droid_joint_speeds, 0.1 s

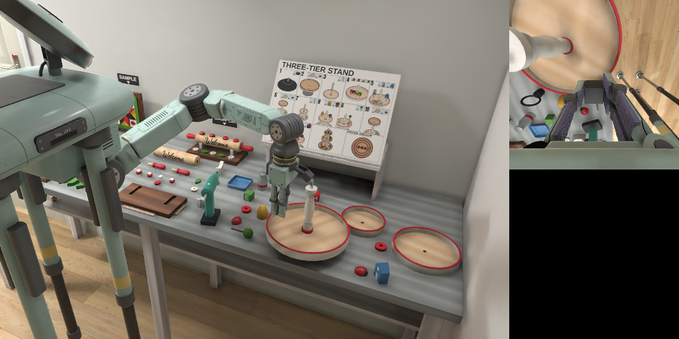R joints 21 112 87 93 68 93 -19, 409 -489 152, 1 1 -100, -100 10 -1, 29. Torso joints 617. Base. Camera -504 -819 816, 79 36 -49, 42 -91 1

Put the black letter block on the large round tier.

[0.38, -0.12, 0.29, -0.32, 0.18, -0.16, -0.28, 0.79, 0.000, 0.000, 0.000, 0.00]
